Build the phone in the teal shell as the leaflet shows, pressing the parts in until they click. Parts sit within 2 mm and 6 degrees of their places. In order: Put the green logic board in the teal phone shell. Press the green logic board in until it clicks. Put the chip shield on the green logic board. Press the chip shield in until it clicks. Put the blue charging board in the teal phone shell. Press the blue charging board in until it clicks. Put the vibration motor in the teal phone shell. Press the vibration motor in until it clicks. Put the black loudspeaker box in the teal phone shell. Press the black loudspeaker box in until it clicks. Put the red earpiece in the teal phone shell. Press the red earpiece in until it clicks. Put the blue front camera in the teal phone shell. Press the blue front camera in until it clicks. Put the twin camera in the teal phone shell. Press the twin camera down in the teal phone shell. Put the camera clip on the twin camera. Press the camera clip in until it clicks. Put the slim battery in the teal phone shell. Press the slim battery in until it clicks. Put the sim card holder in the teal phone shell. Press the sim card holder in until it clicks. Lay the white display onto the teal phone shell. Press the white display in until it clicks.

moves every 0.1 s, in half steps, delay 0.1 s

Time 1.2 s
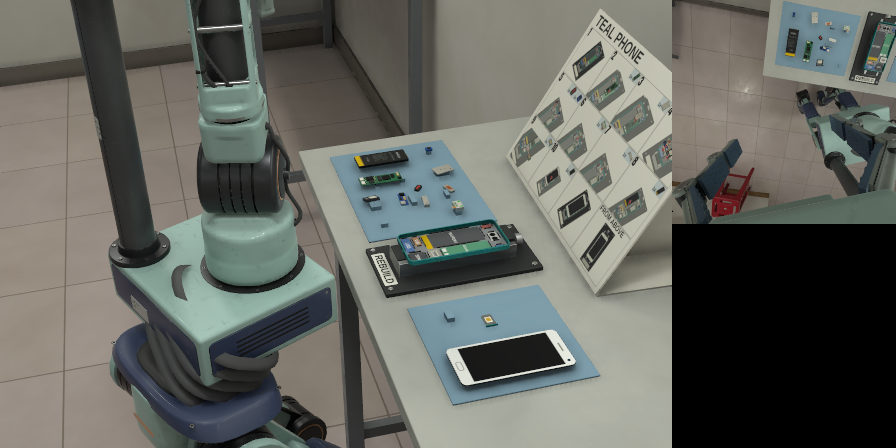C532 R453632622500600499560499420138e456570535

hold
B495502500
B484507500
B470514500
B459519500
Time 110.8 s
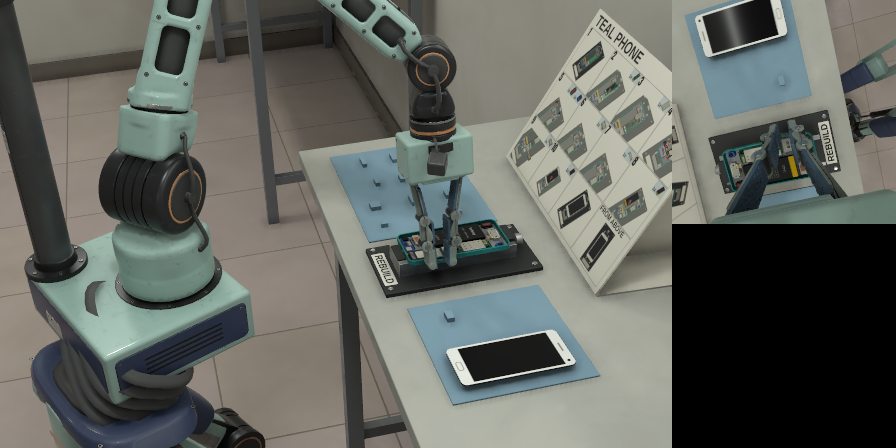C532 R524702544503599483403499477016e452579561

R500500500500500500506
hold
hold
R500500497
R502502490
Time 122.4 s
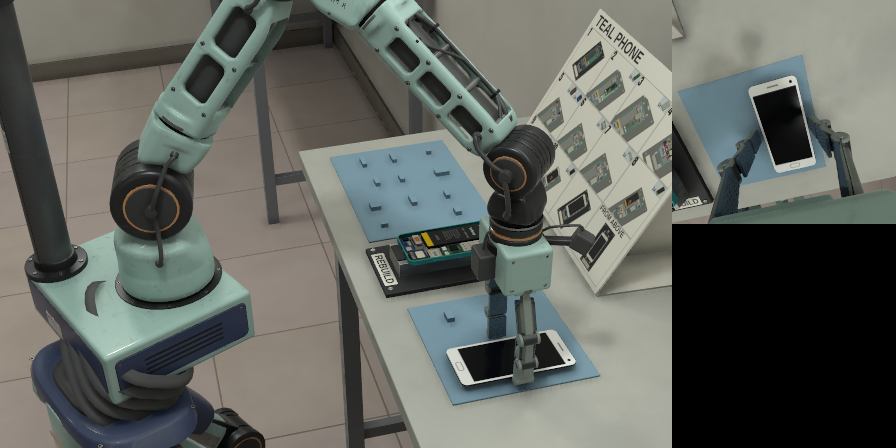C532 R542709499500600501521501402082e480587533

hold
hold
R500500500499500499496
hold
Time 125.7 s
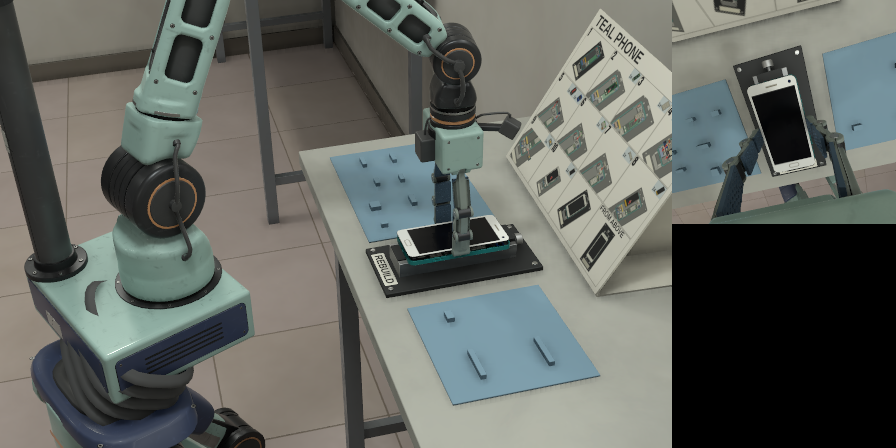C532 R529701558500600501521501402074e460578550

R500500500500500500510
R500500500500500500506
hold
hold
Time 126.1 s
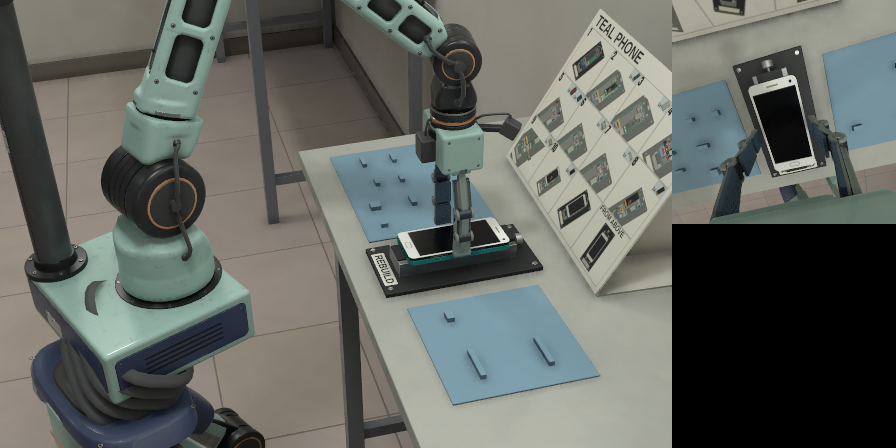C532 R529701558500600501521501402080e460578550

hold
hold
R500494500
R501488499
R501488499
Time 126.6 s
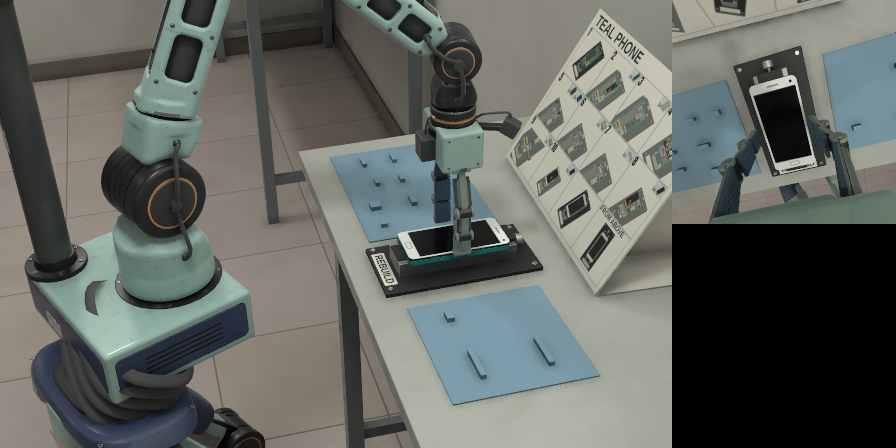C532 R530699558500600501521501402080e459578550

R503494500500500500460
R501498501500500500460
R501500501500500500460
R500502500500500500460
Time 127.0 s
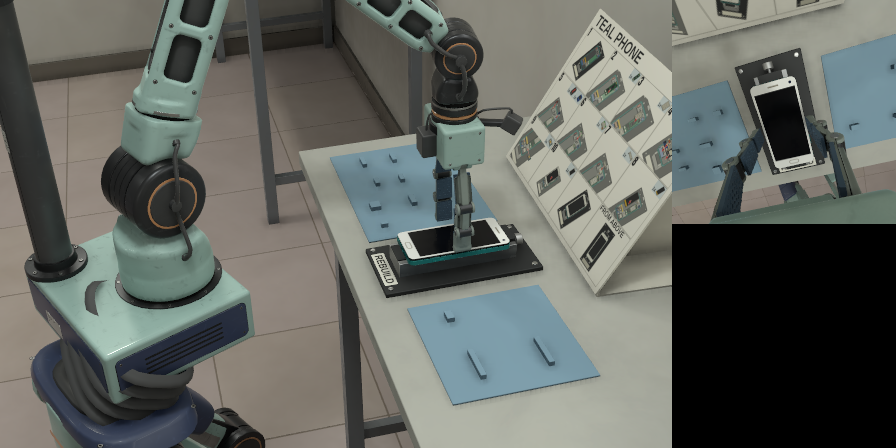C532 R530698558500600501521501402069e459577550

R500502500500500500467
R500504500
R500508500
R500510500
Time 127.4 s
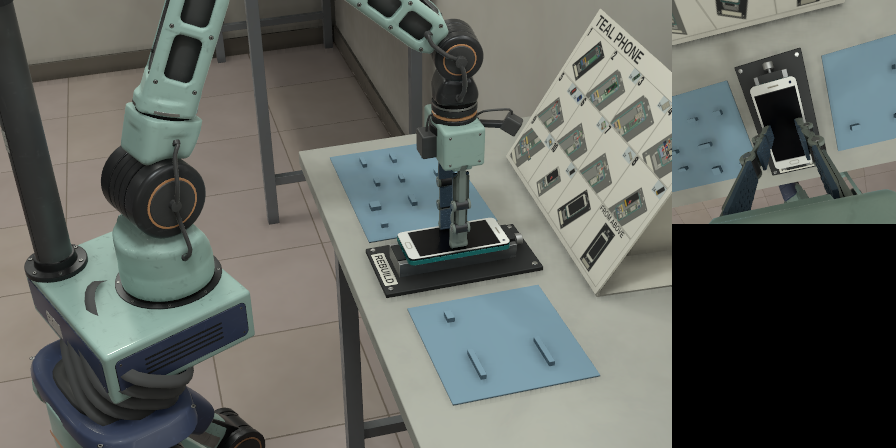C532 R530699558500600501521501402040e459578550

R500510500
R500516503
R498520504
R498524504
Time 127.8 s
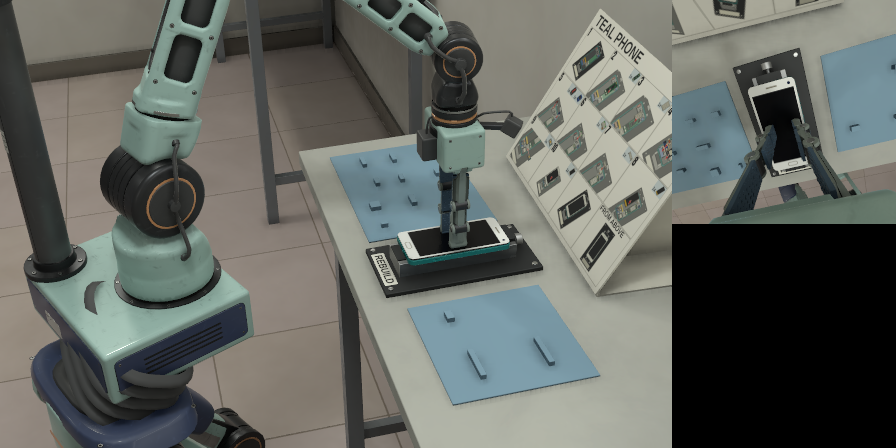C532 R530700558500600501521501402030e460578550

R498526504
R498526504
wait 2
R498508504
R498484504
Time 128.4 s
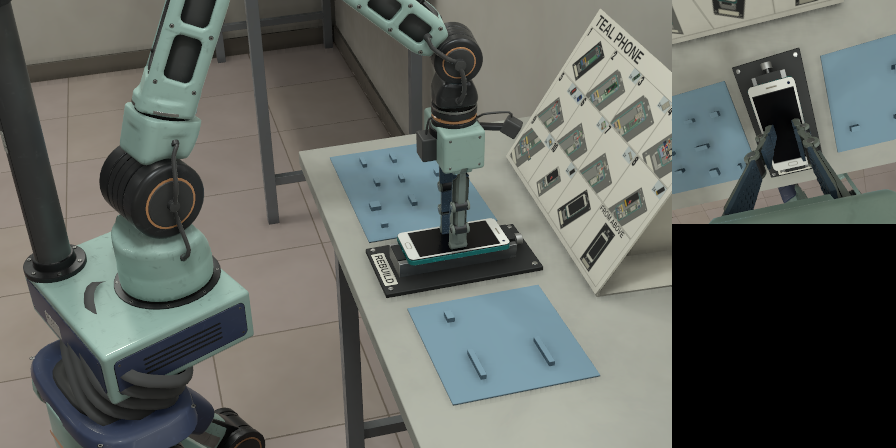C532 R530700558500600500521500402030e460578551

R494446503
R486414497501500499540
R471408492500500500540
R457418489500500500540
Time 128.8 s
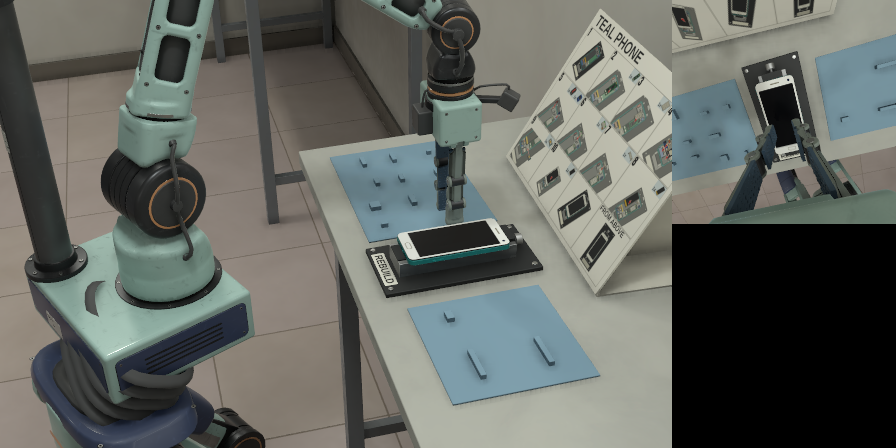C532 R527685558500600501521501402036e450574544

R442438485500500500540
R434464485501500501532
R449490490
R469506493
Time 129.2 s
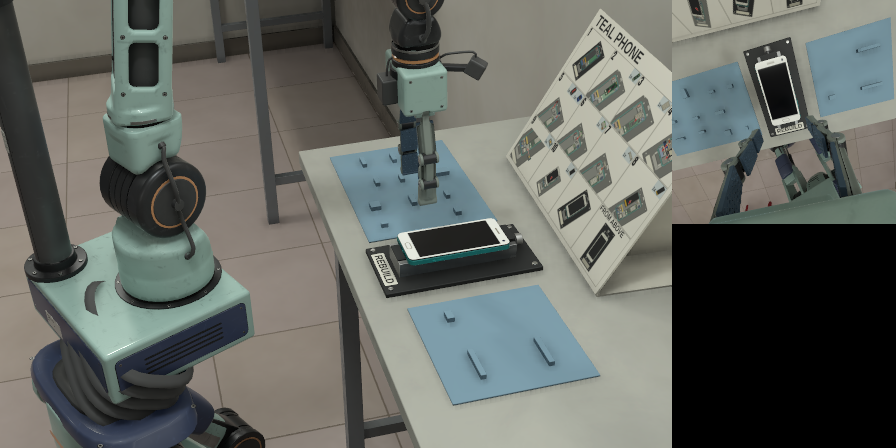C532 R515675555501600502521501402080e438571535

R487508498
R497504500499500501500
hold
hold
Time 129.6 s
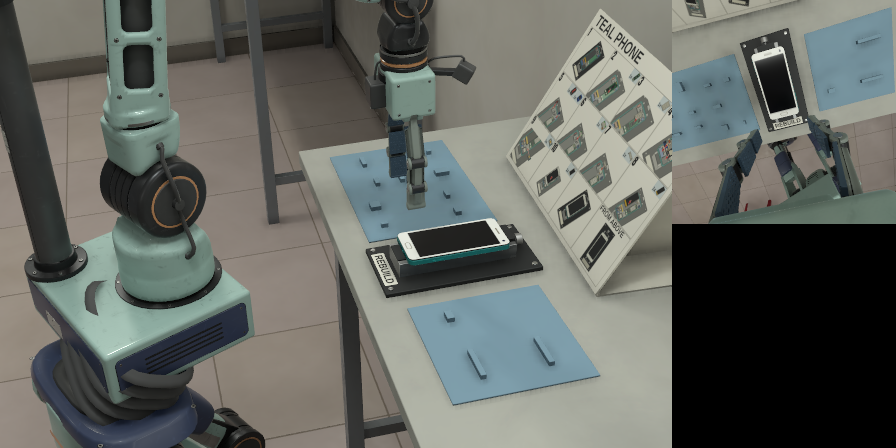C532 R513677554500600501521501402080e435570533

hold
hold
hold
hold
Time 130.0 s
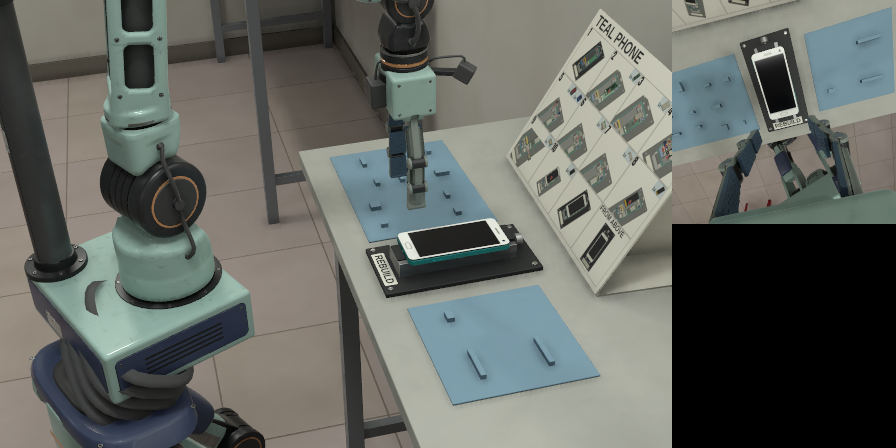C532 R513677554500600501521501402080e435571533

hold
hold
hold
hold
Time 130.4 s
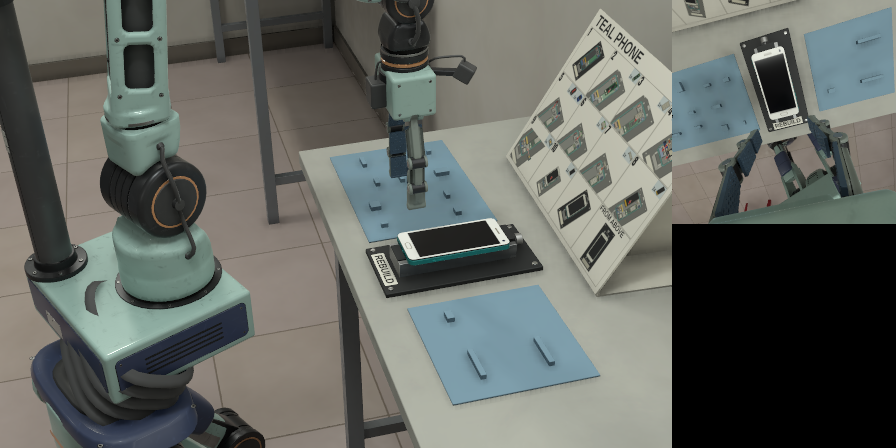C532 R513677554500600501521501402080e435571533

done
